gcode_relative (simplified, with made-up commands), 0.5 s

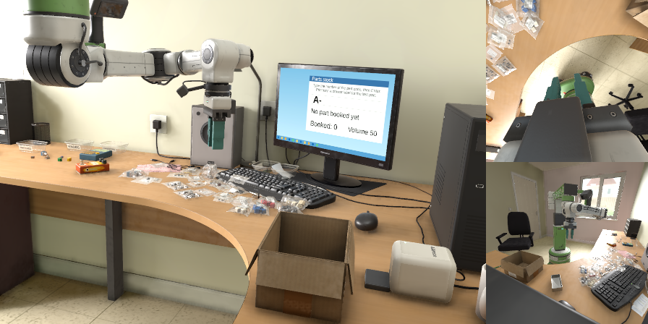R 688 -98 232, 0 0 -100, -15 -99 1, 29. Camera 241 -1115 448, 45 86 -23, 89 -45 4

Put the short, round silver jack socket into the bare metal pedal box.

G91 G1 X88.7 Y69.4 Z-46.1 A0.1 B0.2 C-2.1 S29.3
